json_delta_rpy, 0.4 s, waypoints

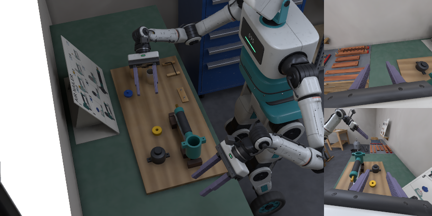R 586 -2 199, 15 90 -42, 98 -19 -6, 63. L 531 491 233, 77 5 -64, 6 -100 0, 60. Base. Camera 817 1167 1487, -16 -63 -76, -96 27 -3

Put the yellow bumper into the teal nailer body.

{"right": {"position": {"x": -11.3, "y": 64.2, "z": -125.2}, "rotation": {"roll": -14.6, "pitch": -0.5, "yaw": 11.5}}, "left": {"position": {"x": 0.1, "y": -0.5, "z": 0.3}, "rotation": {"roll": 0.0, "pitch": -0.1, "yaw": 0.0}}, "base": {"forward": -0.1, "left": 0.0, "turn_left": 0.0}}
